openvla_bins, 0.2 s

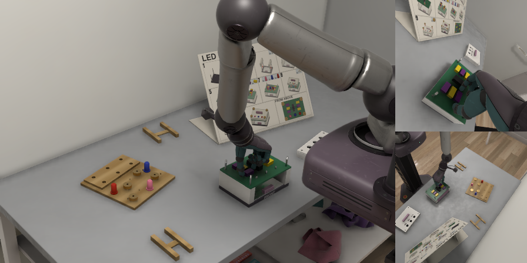R 140 103 1464, -4 87 49, 70 -33 64, 21, tips 15 21 124, 15 72 125, 7 43 74, -10 40 66, -22 39 60. Base. Camera 891, 3 -87 -49

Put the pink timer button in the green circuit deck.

129 122 124 128 128 128 57 128 128 128 128 128 128 128 128 128 128 128 128 128 128 128 128 128 128
